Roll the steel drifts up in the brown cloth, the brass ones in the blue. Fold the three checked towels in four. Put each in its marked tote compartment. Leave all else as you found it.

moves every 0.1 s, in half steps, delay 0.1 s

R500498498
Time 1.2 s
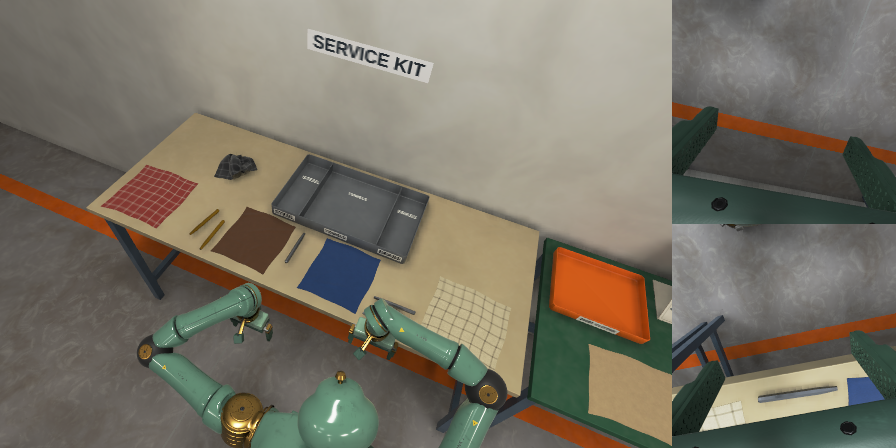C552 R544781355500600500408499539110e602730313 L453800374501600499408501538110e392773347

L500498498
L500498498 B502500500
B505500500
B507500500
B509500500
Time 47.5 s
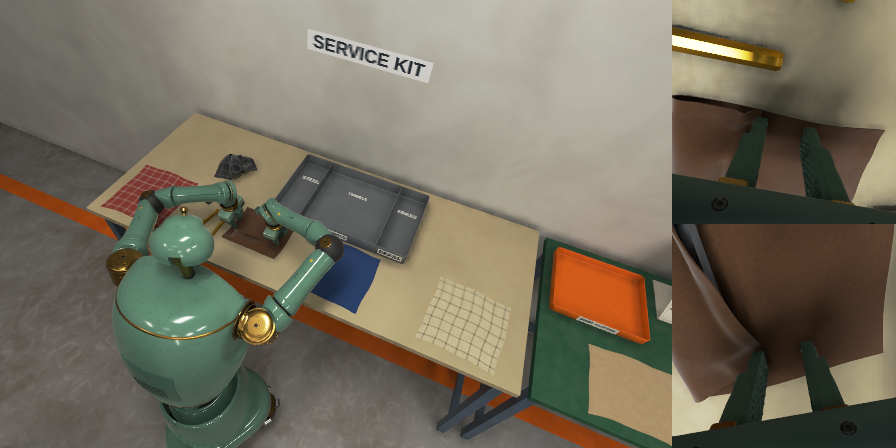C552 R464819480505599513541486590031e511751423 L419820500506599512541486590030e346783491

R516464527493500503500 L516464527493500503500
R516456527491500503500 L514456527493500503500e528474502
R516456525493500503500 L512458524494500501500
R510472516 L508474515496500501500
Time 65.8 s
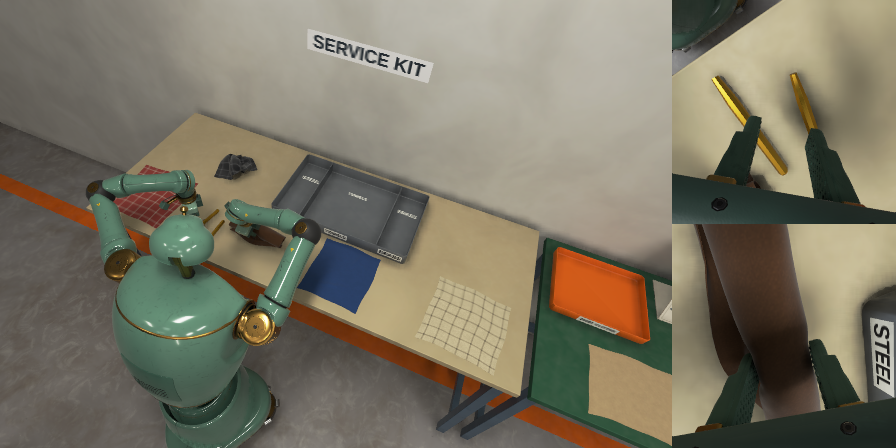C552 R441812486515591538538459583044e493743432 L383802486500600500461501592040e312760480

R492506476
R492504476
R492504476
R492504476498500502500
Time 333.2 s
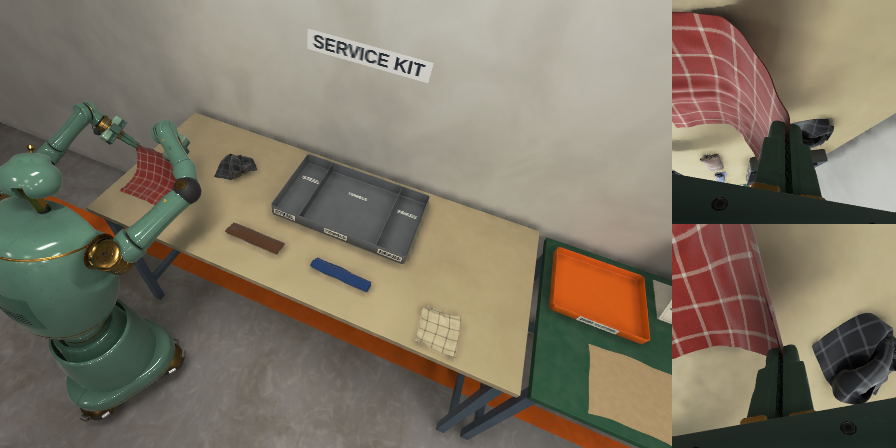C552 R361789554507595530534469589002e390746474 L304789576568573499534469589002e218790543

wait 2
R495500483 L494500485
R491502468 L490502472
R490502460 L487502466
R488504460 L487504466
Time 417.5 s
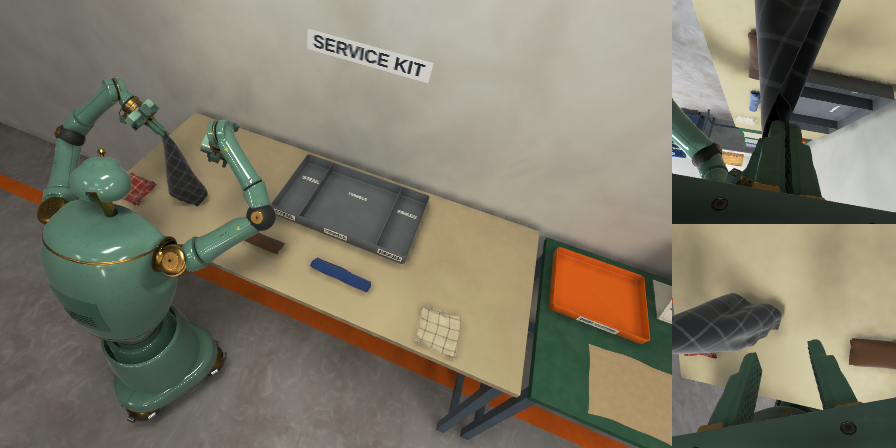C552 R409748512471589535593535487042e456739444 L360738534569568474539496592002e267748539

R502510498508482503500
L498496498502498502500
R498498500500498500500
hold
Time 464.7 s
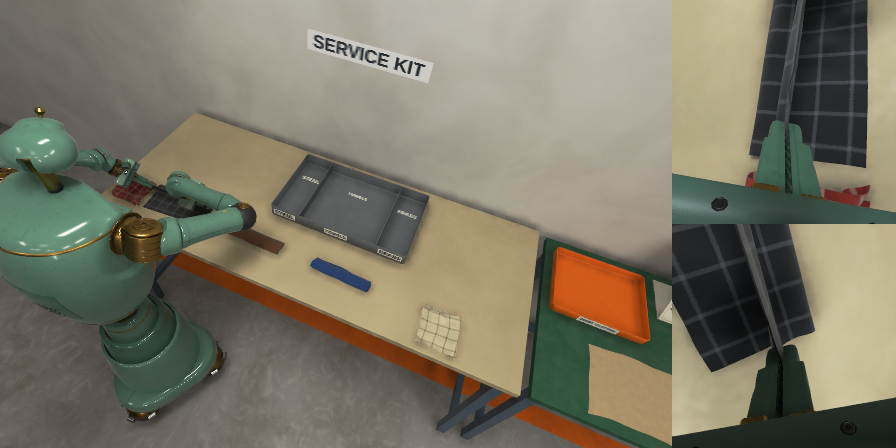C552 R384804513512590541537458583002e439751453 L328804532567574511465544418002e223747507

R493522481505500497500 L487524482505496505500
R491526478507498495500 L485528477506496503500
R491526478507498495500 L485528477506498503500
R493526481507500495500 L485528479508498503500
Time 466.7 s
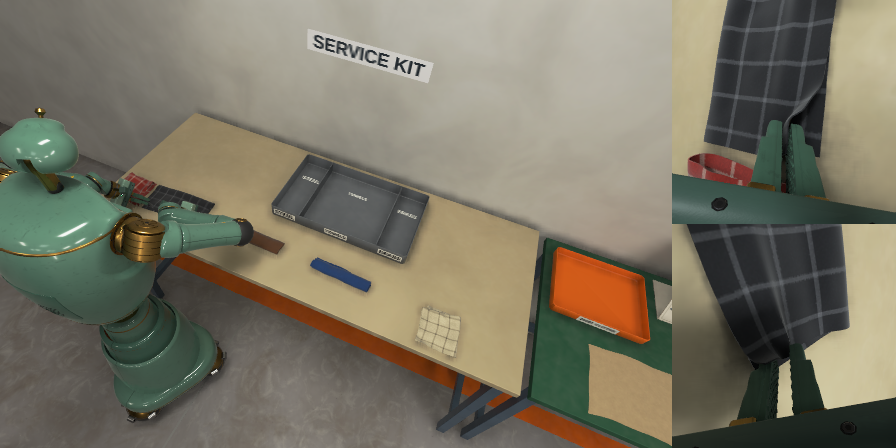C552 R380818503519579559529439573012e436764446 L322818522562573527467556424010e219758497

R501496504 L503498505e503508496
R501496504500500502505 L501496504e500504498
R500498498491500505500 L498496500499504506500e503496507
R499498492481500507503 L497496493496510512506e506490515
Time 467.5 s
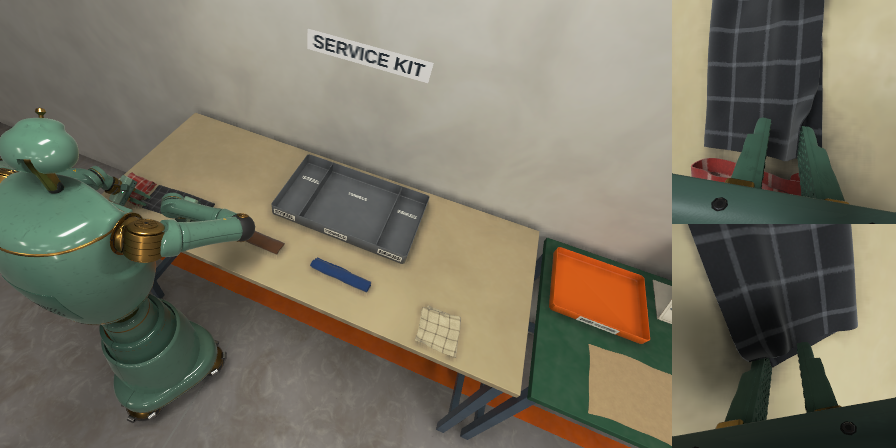C552 R380816503513588545533453582025e438760448 L322816522556580520456550425024e221757499

R503478494476500508500 L495474495491508517500
R501474494478500509500 L493474495490510515500
R501466494483502507500 L492468497494510511500
R501458496487504506500 L492462499499510508500
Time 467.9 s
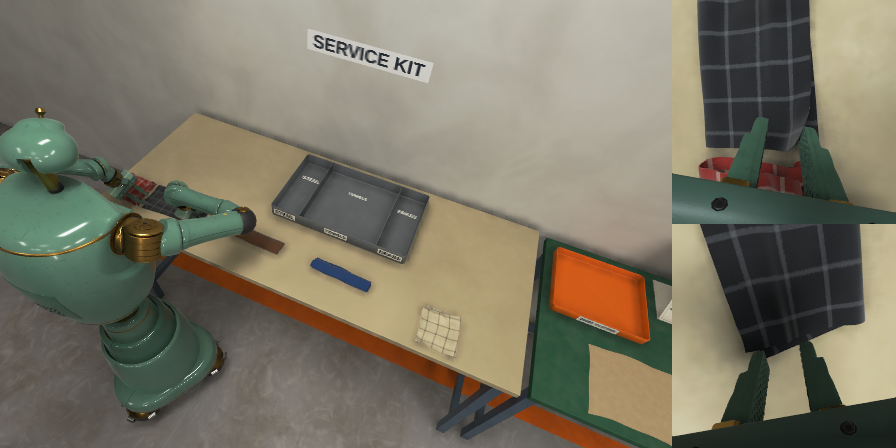C552 R380812502508595529536470588029e439754451 L320811521548587510445539426028e223753504

R503458496491506505500e505476507 L490458498499510506500
R503458496491506505500 L490458498499510506500
R503458496491506505500 L492458499501510506500
R502460498491506503500 L492462499501510506500
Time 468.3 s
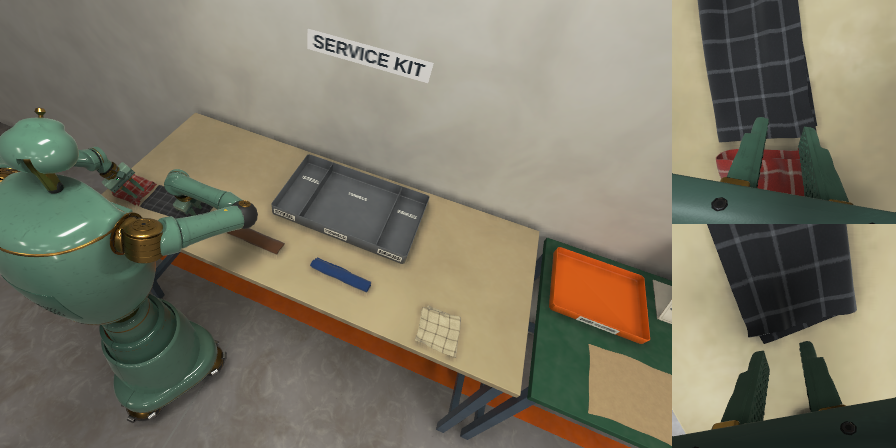C552 R381803501504598521540479589029e440748453 L318803521544590506438536430028e223748506

R502474498 L494476499
R500492498498502502500
hold
R500500500500500500500
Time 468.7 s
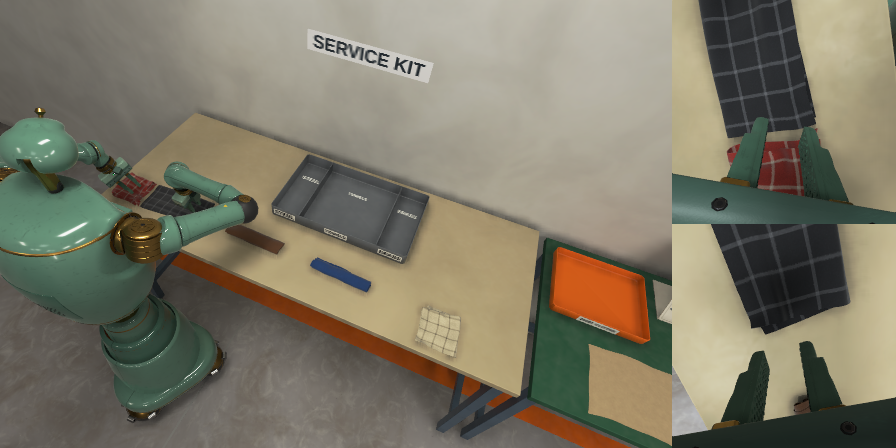C552 R381797501503598518543483589029e441744454 L317798521542591505434534433028e222745507

hold
hold
R500500500
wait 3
R491500507500514502506 L487498508502510498505
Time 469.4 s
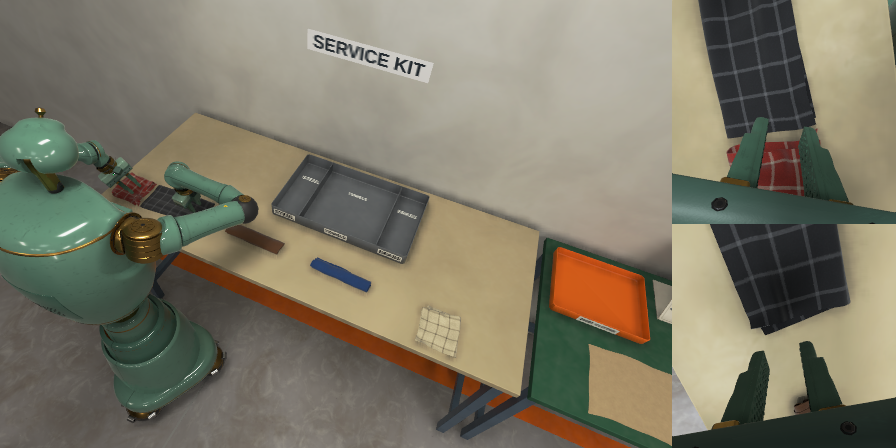C552 R381798501503598517543483589029e441744454 L317798520542591505434534433028e223745507

R482500511497528504510 L473498516504520499508
R476500512497532504500 L464498521504522499500
R478500513497532504504 L466496521505522497504
R478500513497532506500 L466496521505522497500
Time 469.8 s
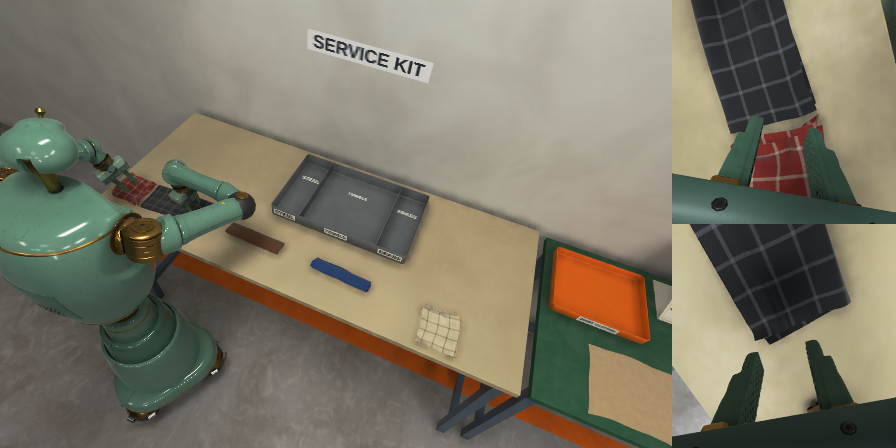C552 R378798503504599516558485580039e438743458 L312797523543590502427536442036e219743505

R478500513497534506504 L467498519505522497503
R478502513497534504500 L467498519505522497500
R478502513497532504504 L467498519505524497503
R478500513499532504500 L466498521506524499500
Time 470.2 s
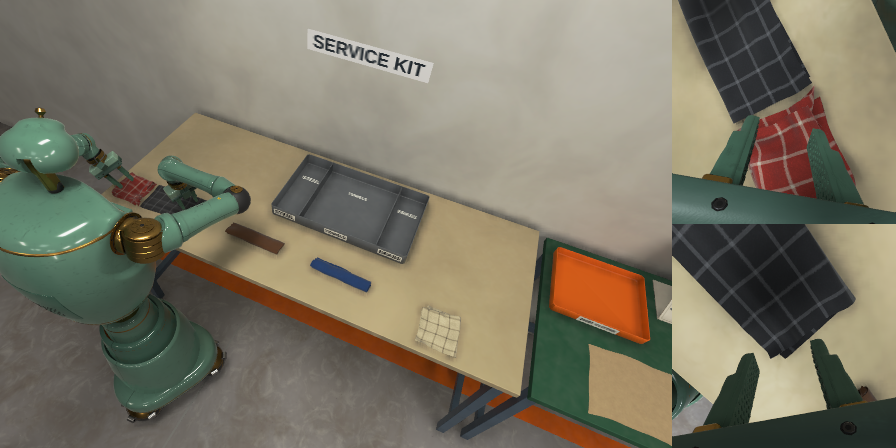C552 R373798506503599512576490564047e433742463 L305797528546589498420541456043e214740501

R480500511499532506505 L466496521506522499504
R478500511497532506500 L467496519505522497500
R478502513497532504500 L469498517505522497503
R477504517497532504500 L471500520507522497500
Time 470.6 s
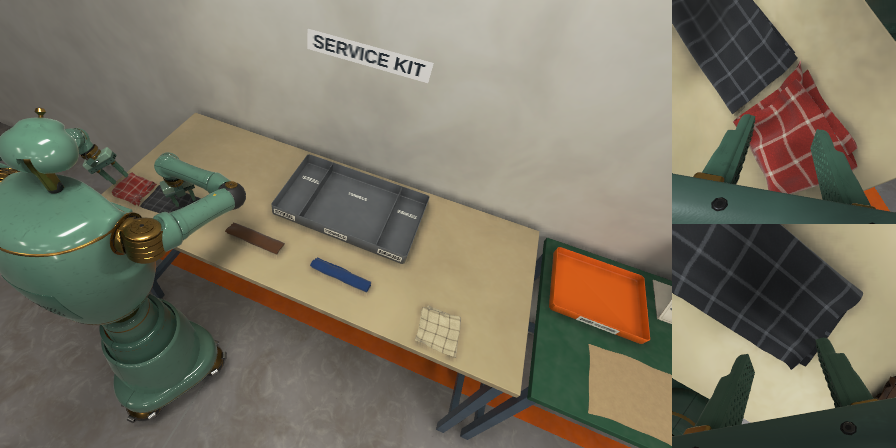C552 R368799509502600509590494543056e429741467 L298796533547588494414544473050e211738498

R479506517497532504505 L472502522507524495503
R481508517498532502500 L475502520507524495500
R481510517498532502500 L475502520507522495503
R481510517498532502500 L475502520507522495500
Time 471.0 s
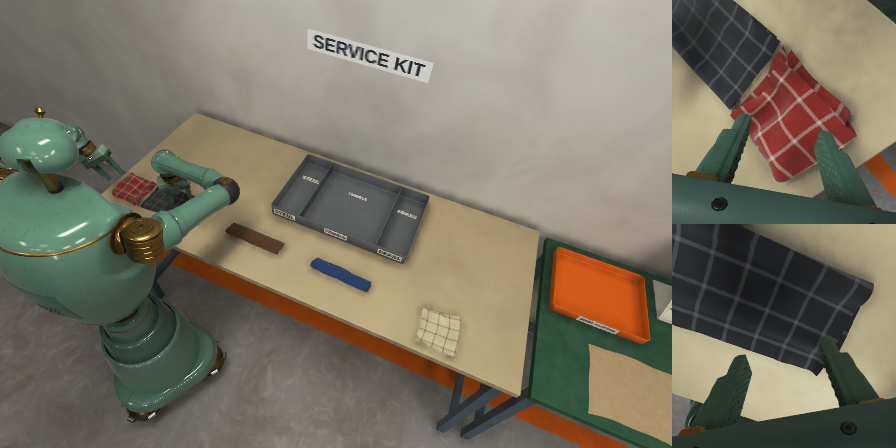C552 R364800513502600506598497520061e423740471 L292797537549587490413548490056e210738497

R481508517498532502505 L476502521507522495504
R479508519498530502500 L476502521507522495500
R479508519498530502500 L475502520507522495503
R481508517498532502500 L475502520507522495500
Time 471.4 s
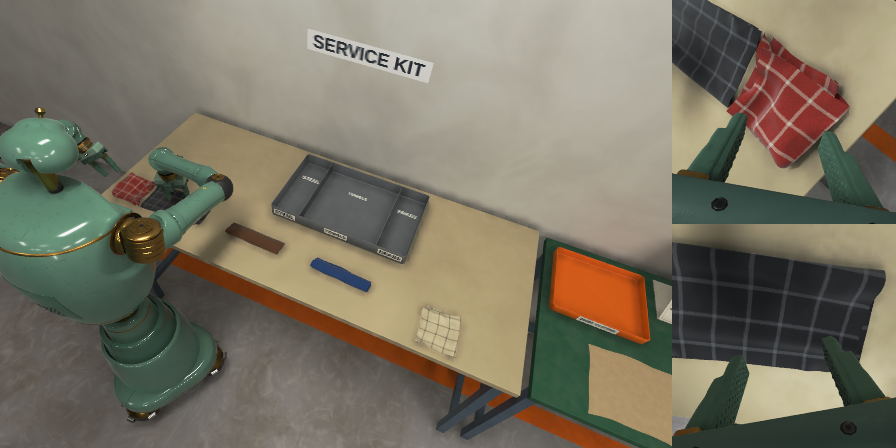C552 R359802517502600503600499496066e417740474 L286797542550585486415551508063e210738497

R481508517498532502505 L476502521507522495504
R479508519498532502500 L476502521507522495500
R481508517498530502500 L477502519507520495500
R489504508500518502500 L484502512504512499500
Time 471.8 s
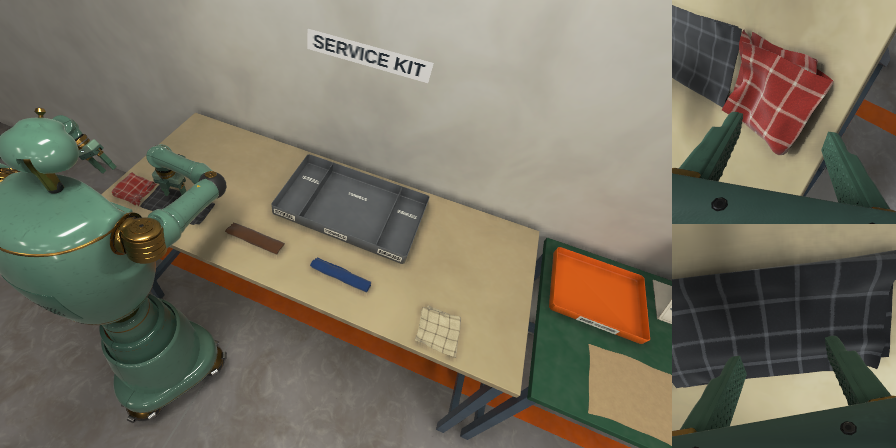C552 R355804521501600500596500472071e411741477 L281798547551584482420554525070e212739499

R496502501 L495500503502504500500
hold
hold
R498522502
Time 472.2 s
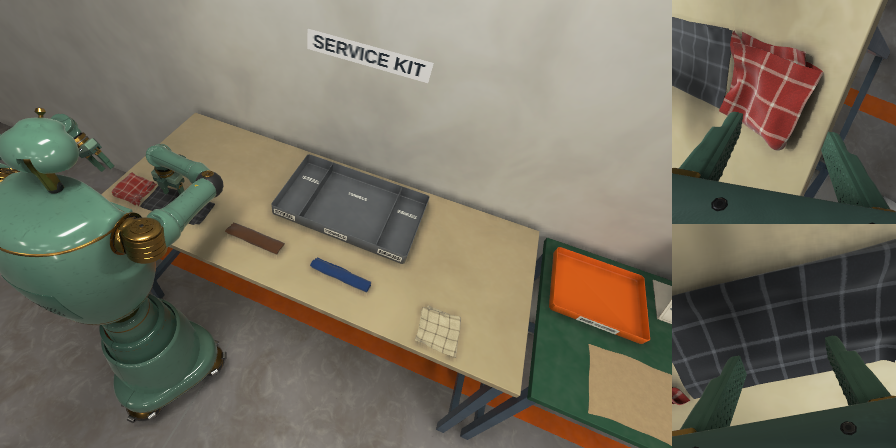C552 R353805522500600500593500464071e409741477 L279798549551584481422554530070e212740499

R495546505
R495556505
R495552505
R497536504
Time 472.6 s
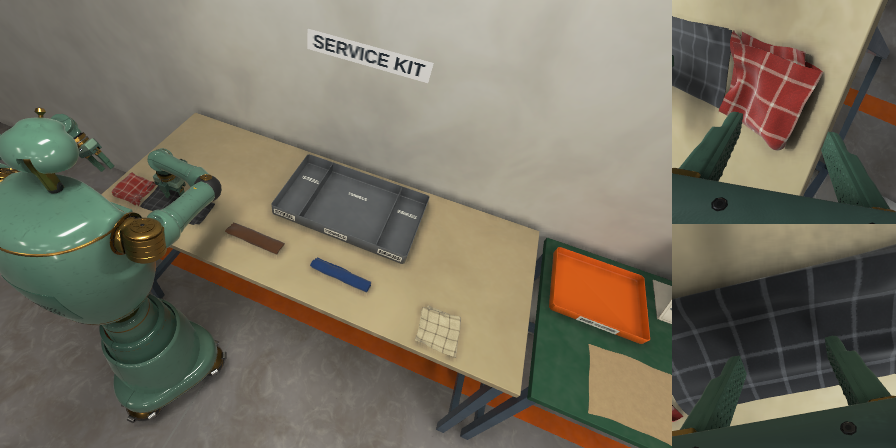C552 R353814523500600500593500464071e406746477 L279798549551584481422554530070e212740499

R500518500
R500510498
R500510498
R498510500
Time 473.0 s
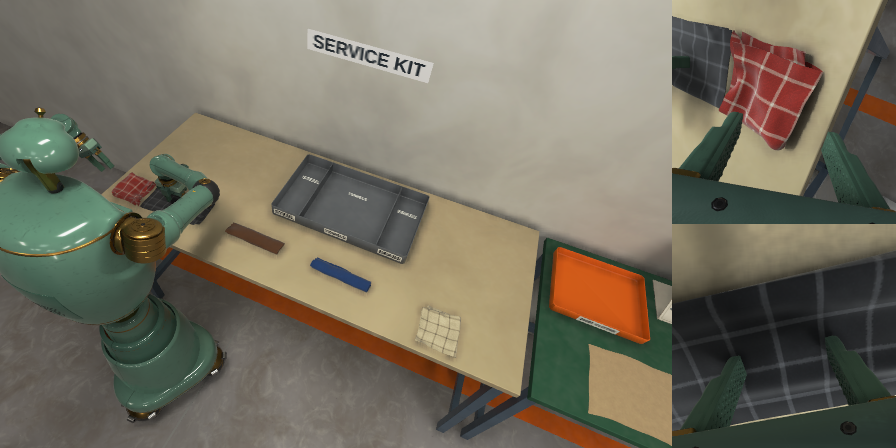C552 R353819524500600500593500464071e405750476 L279798549551584481422554530070e212740499

R498508500
R500504500
hold
hold
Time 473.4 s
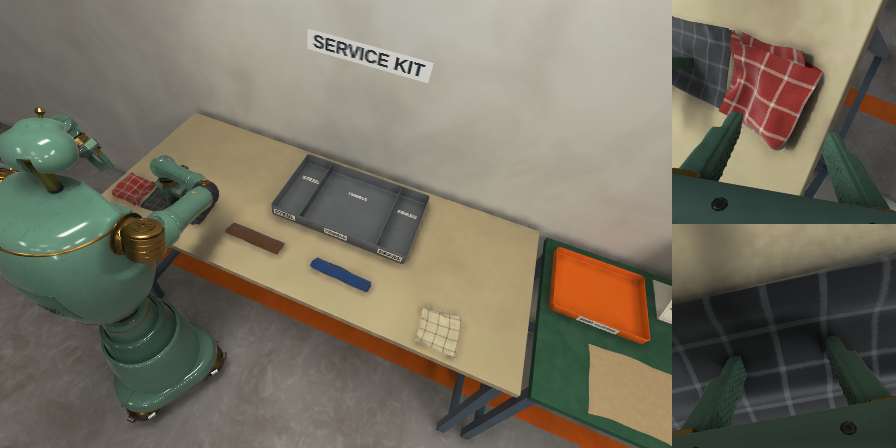C552 R352821524500600500593500464071e404751476 L279798549551584481422554530070e212740499

R500502498500500498495
hold
hold
hold
R502502498498500500495
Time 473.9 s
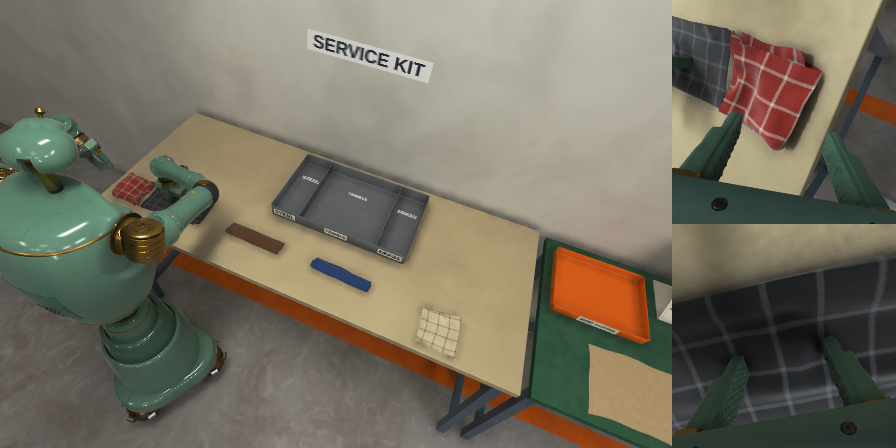C552 R352821524500600501593500464066e404751476 L279798549551584481422554530070e212740499

hold
hold
hold
R502502498500500500496
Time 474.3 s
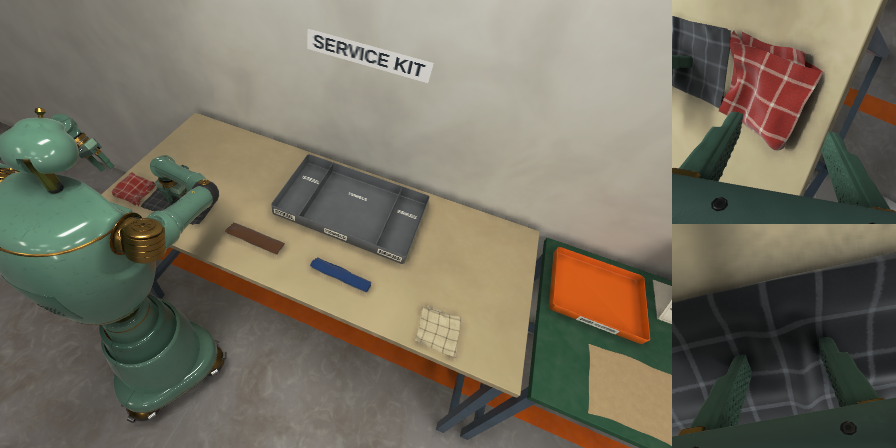C552 R352821524500600500593500464061e404751476 L279798549551584481422554530070e212740499

hold
hold
hold
R500502498500500498495
hold
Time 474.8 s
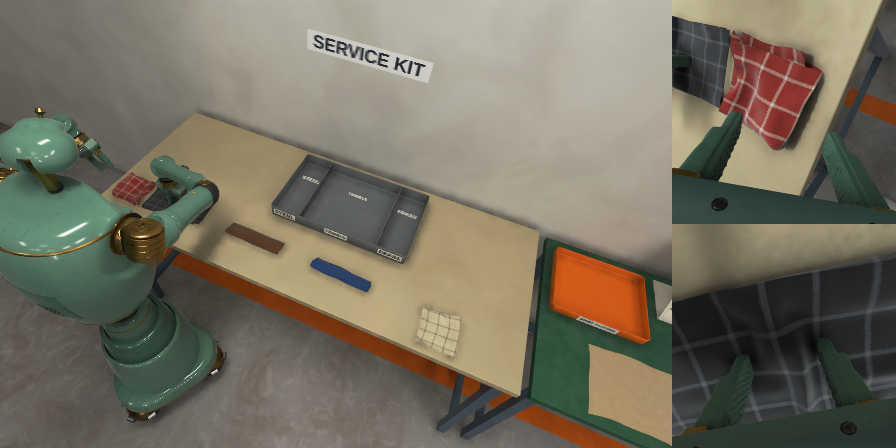C552 R352821524499600500593501464057e404751476 L279798549551584481422554530070e212740499

hold
hold
R500502498498500500496
hold
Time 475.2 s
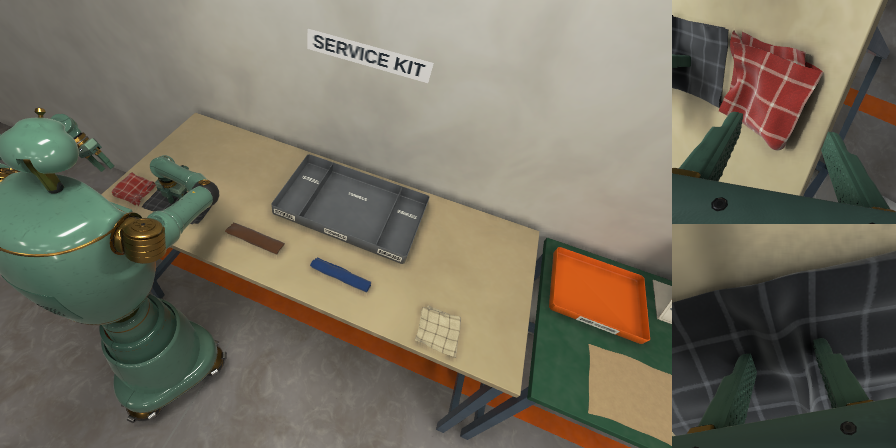C552 R352821524500600500593500464048e404751476 L279798549551584481422554530070e212740499

hold
hold
R502502498500500500496
hold
hold
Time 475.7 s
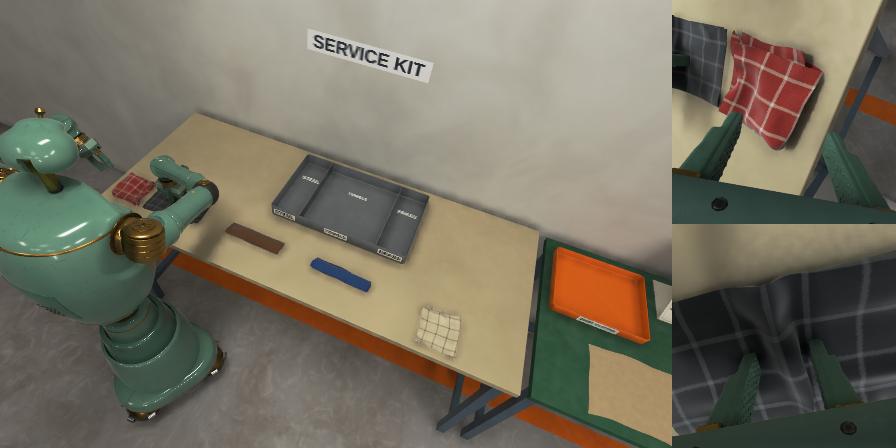C552 R352821524500600500593500464044e404751476 L279798549551584481422554530070e212740499

hold
R500502498500500498495
hold
hold
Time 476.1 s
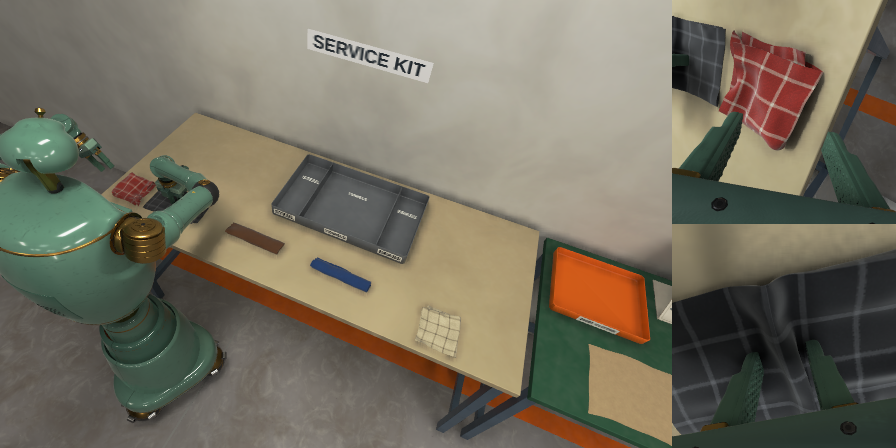C552 R352821524500600501593500464039e404751476 L279798549551584481422554530070e212740499

hold
R502502498498500500496
hold
R500502498500500500500
hold
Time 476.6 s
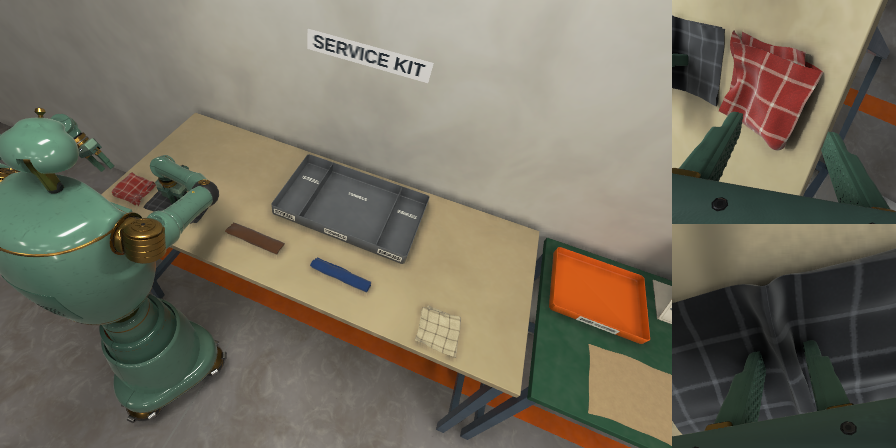C552 R352821524500600500593500464035e404751476 L279798549551584481422554530070e212740499

R500502498500500500495
hold
hold
hold
R502502498500500500496
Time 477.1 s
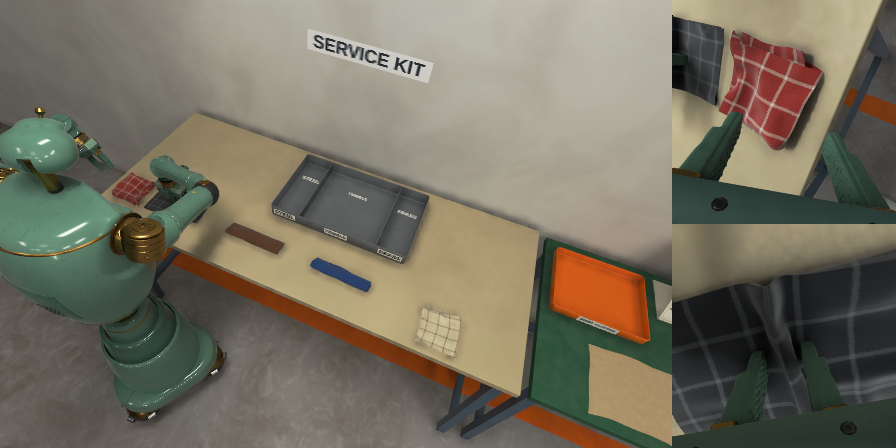C552 R352821524500600500593500464030e404751476 L279798549551584481422554530070e212740499

hold
hold
hold
R500502500498500500495
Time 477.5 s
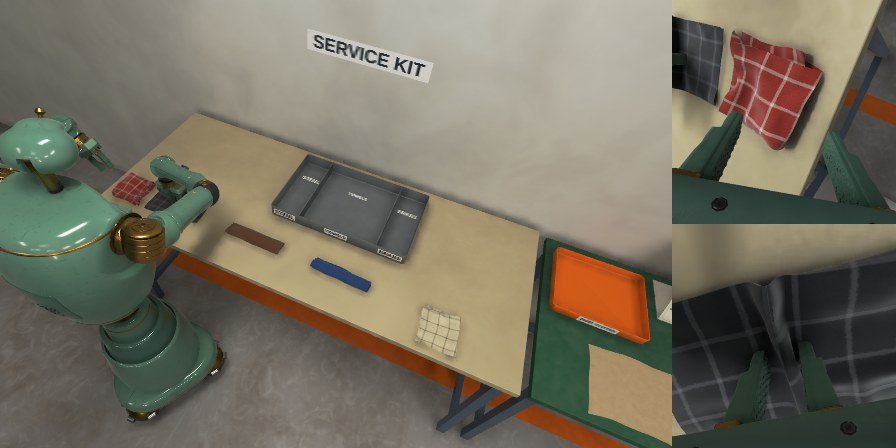C552 R352821524500600501593501464027e404751476 L279798549551584481422554530070e212740499

hold
hold
hold
R500502498500500498495
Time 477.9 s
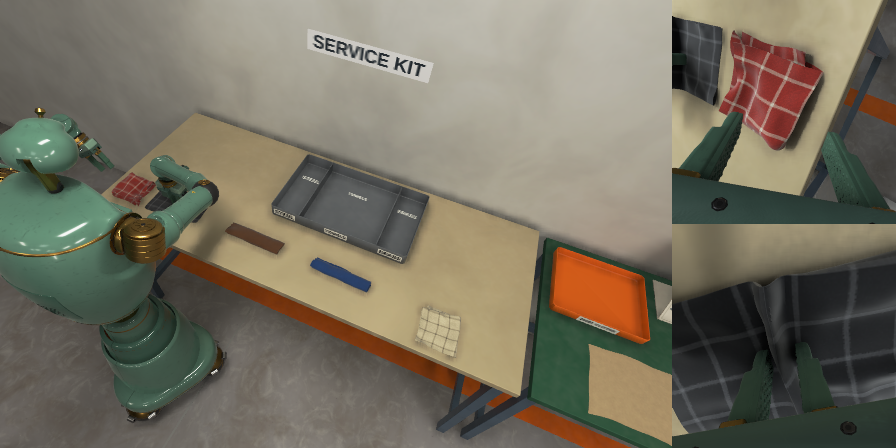C552 R352821524500600500593500464022e404751476 L279798549551584481422554530070e212740499

hold
R502502498500500500500
hold
R500502498500500500496
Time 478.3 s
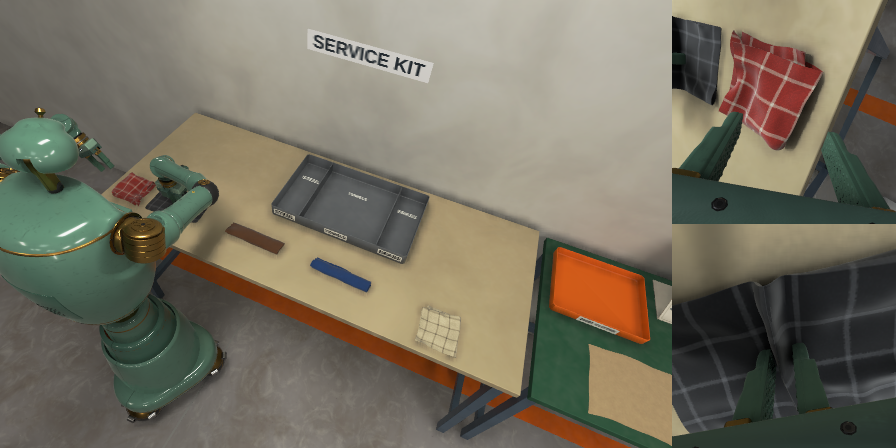C552 R352821524500600500593500464017e404751476 L279798549551584481422554530070e212740499

hold
hold
hold
R500502498500500500496
hold
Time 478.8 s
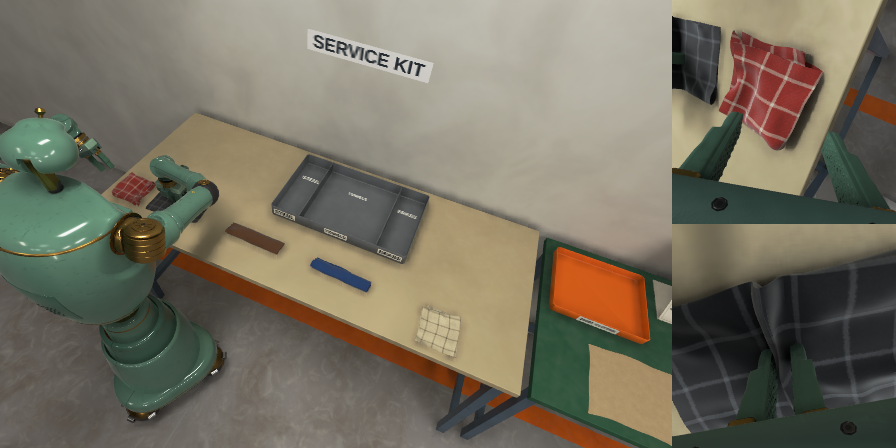C552 R352821524500600500593500464009e404751476 L279798549551584481422554530070e212740499

hold
hold
R500502500500500500497
hold
R500502498500500500504
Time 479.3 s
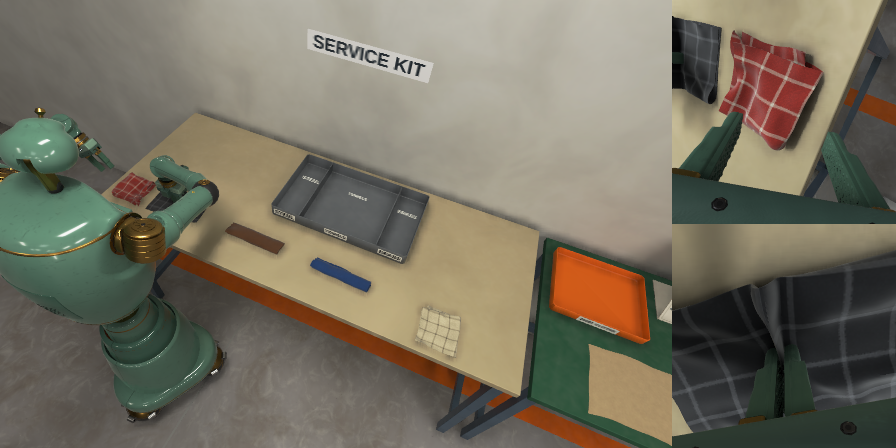C552 R352821524500600500593500464004e404751476 L279798549551584481422554530070e212740499

hold
R500502498500500500495
hold
hold
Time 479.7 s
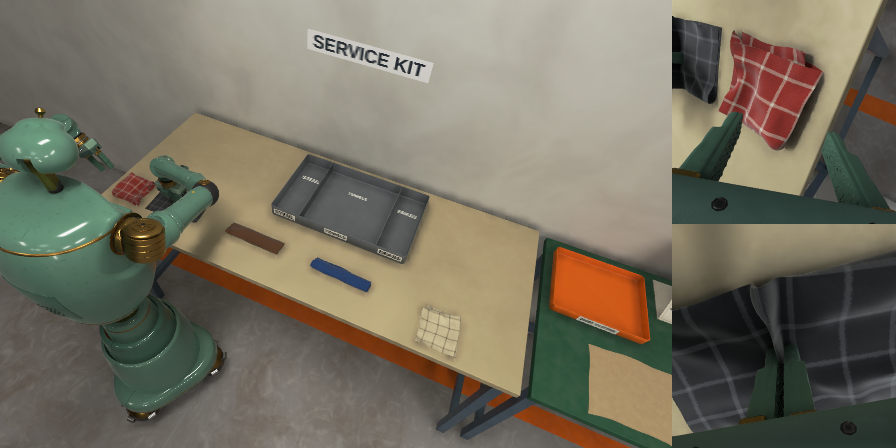C552 R352821524500600501593500464003e404751476 L279798549551584481422554530070e212740499

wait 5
R500492498
R500480498
R500472500
R502472500
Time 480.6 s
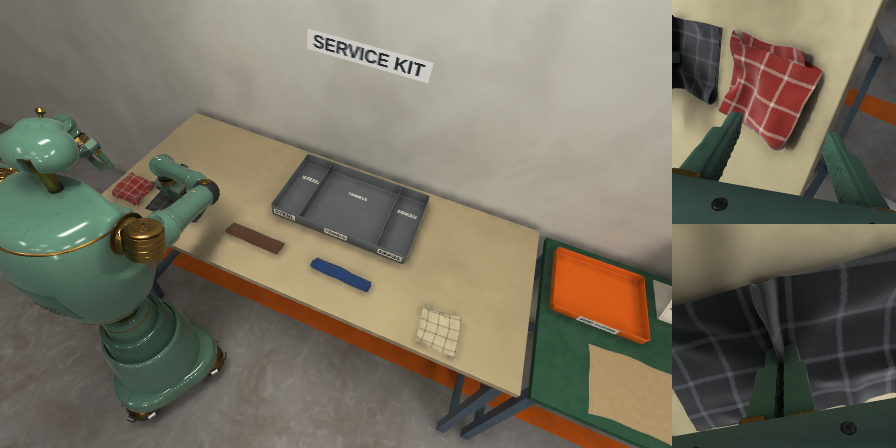C552 R352818524500600501593500464003e405750476 L279798549551584481422554530070e212740499

R500474498
R500474500
R500472500
R500474498
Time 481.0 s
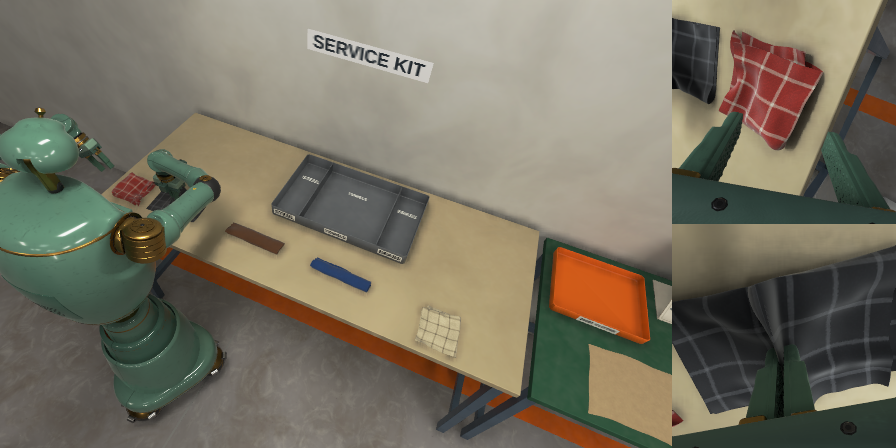C552 R352812524500600501593500464003e406746477 L279798549551584481422554530070e212740499

R500474498
R500474500
R502484500
hold
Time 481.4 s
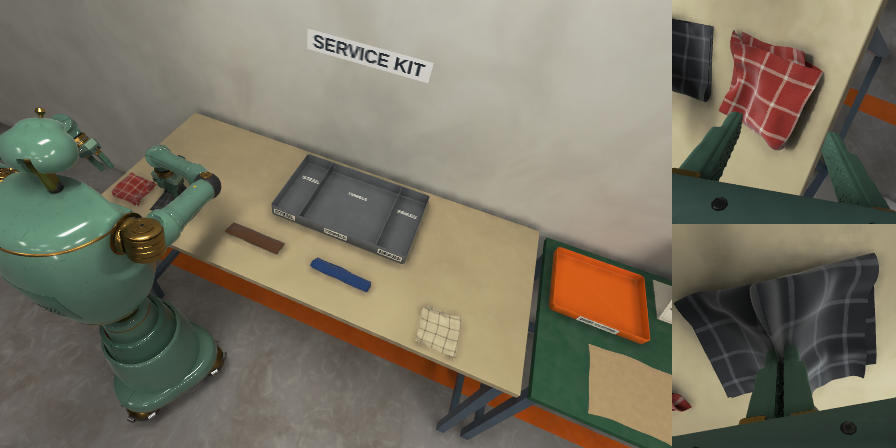C552 R352807524500600501593500464003e407743478 L279798549551584481422554530070e212740499

hold
hold
L493504505494500487497
L488508510488500474500
L486510512487500468500
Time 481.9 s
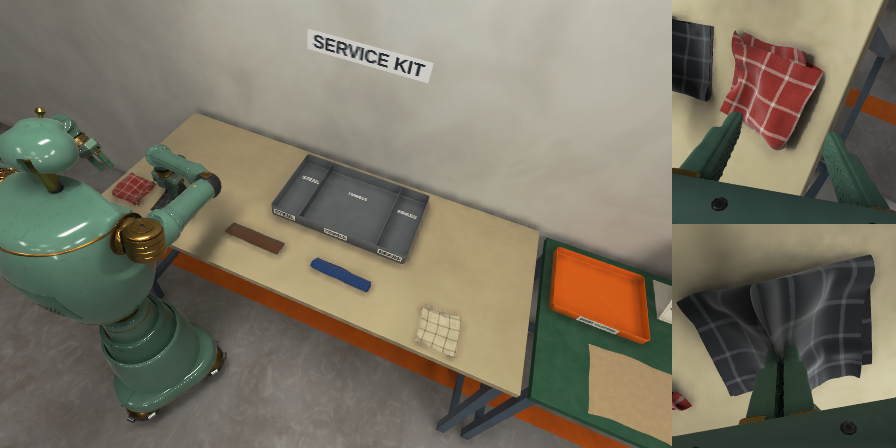C552 R353807524500600500593500464003e407742478 L279799549554582479424558529068e213740499

L488512512489500468497
L493516507492500472500
L498522502494500477500
L500526500493500481500
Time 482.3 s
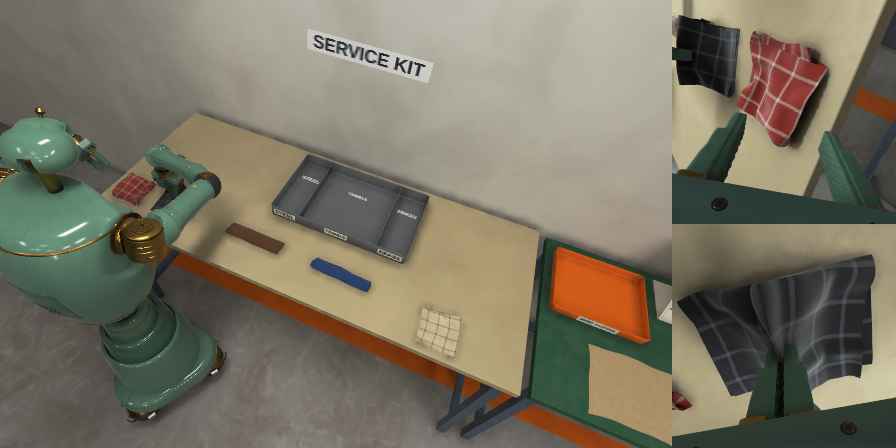C552 R353807524500600500593500464003e407742478 L276801552571565473439576524064e215746500

L502528500493500481495e527540506
L502526498493500481500e532554503
L500526498493500483500e537558498
L500518498496500489500e525538498
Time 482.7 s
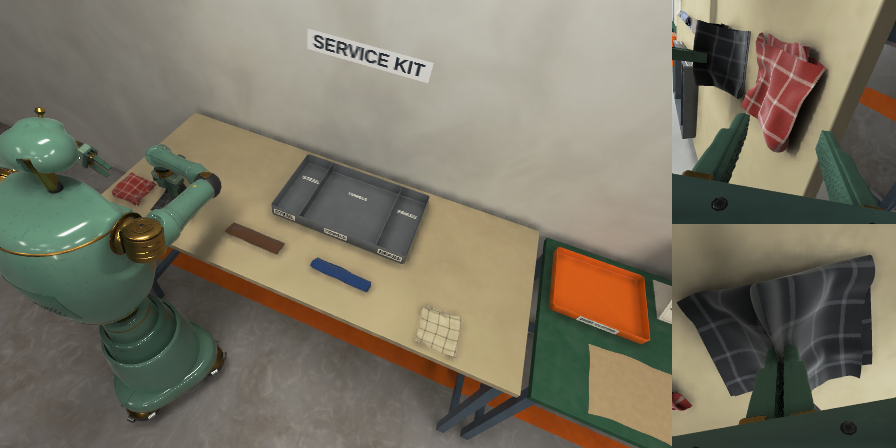C552 R353807524500600500593500464003e407742478 L276807552580552470452585519059e221755501

L500506498
hold
hold
L512504498
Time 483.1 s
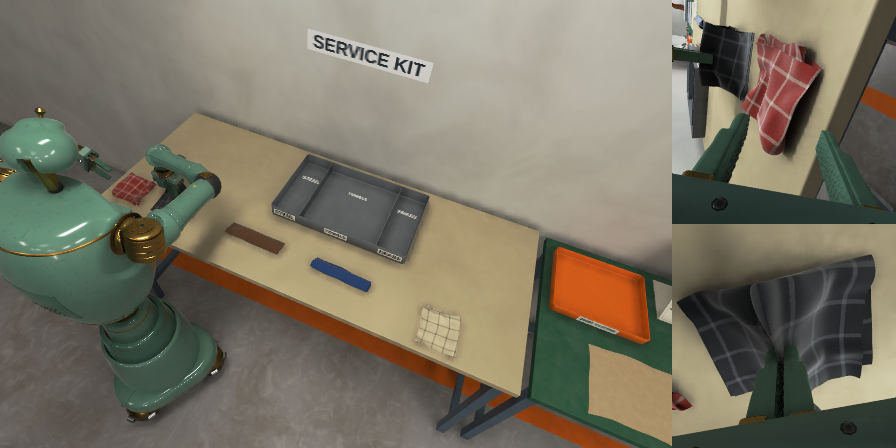C552 R353807524500600500593500464003e407742478 L276810552582547469456588518059e224759501

L523508498e513520496
L527510498e517526495
L527508498e517524497
L529508498e517522497
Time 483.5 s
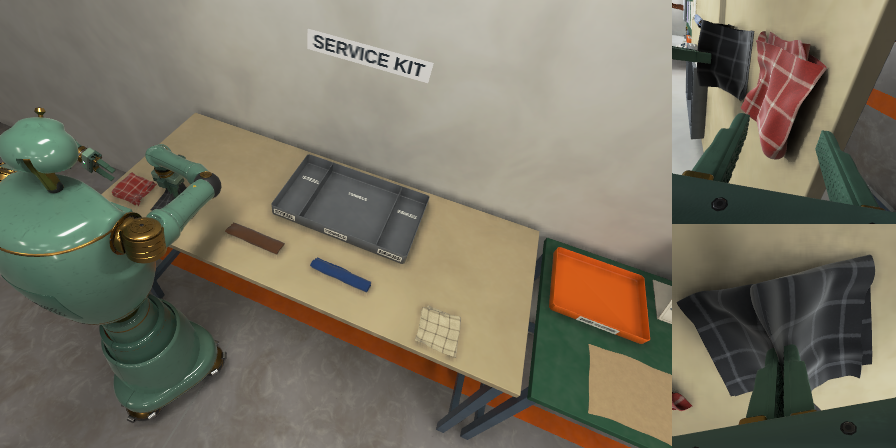C552 R353807524500600500593500464003e407742478 L280811552582547468456588518059e226763500

L527508498e517522497
L523506496
L517502493500500500497
L515500492
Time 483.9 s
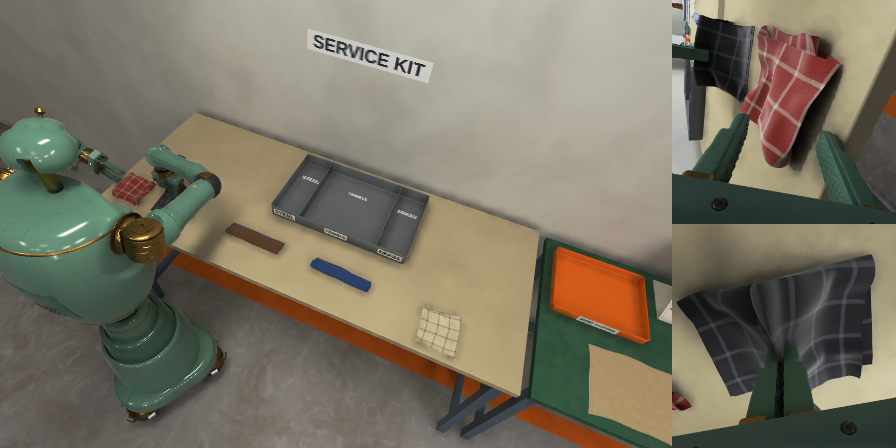C552 R353807524500600500593500464003e407742478 L285813551582547468456588518059e229767500

L515500492
L515500494
L515500494
L515500494
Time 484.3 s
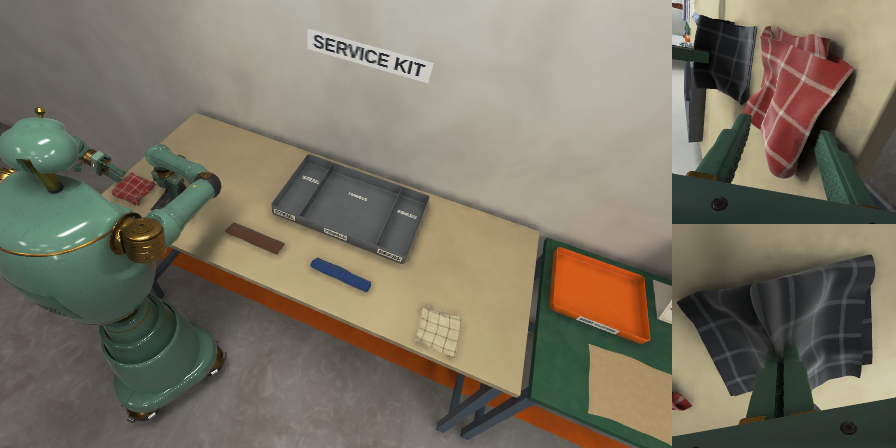C552 R353807524500600500593500464003e407742478 L289813550582547468456588517056e229768499

L513500494
L511496494
L509492495500500500497
L507490497
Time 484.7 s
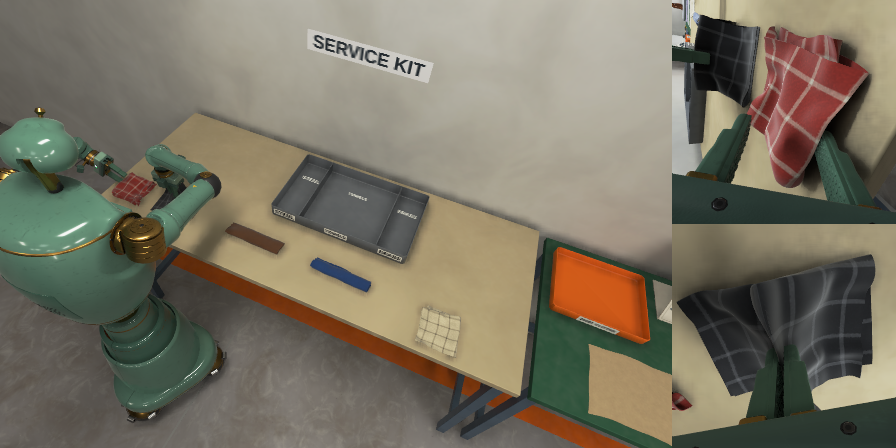C552 R353807524500600500593500464003e407742478 L292813549582547468456588517056e229768498

L507490497
L507496495
L509500495
L509502495
